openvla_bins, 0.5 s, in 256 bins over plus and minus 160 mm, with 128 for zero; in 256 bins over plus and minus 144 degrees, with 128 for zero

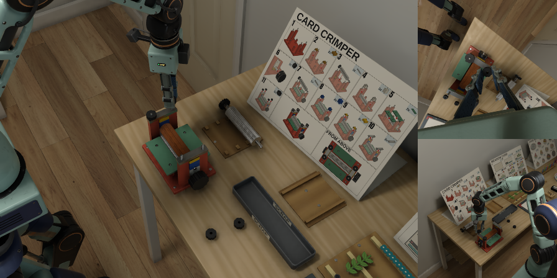R -94 -106 1285, 1 61 79, 16 -78 61, 24. Base. Camera 1104, 1 -62 -78

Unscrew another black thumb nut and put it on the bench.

146 149 106 128 137 139 0 128 128 128
